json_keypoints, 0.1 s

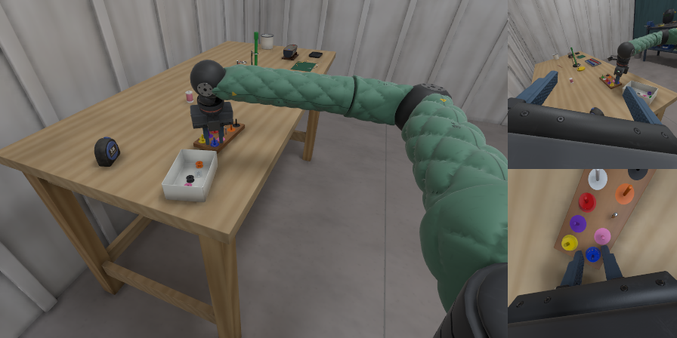R 796 -265 34, 25 -7 -97, -27 -96 0, 30. L 818 183 308, 24 -97 -7, -90 -19 -40, 110. Camera 139 -42 456, 69 -38 -62, -48 -88 0
{"right": {"points": [766.4, -256.3, 149.5, 802.9, -240.9, 33.5, 789.3, -289.5, 33.7]}, "left": {"points": [789.5, 299.7, 317.0, 759.8, 171.0, 282.6, 876.5, 196.0, 334.1]}}

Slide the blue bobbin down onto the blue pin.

{"right": {"points": [766.3, -256.2, 158.2, 803.0, -240.8, 42.2, 789.4, -289.4, 42.4]}, "left": {"points": [789.2, 299.6, 317.1, 759.6, 170.9, 282.7, 876.2, 196.0, 334.4]}}
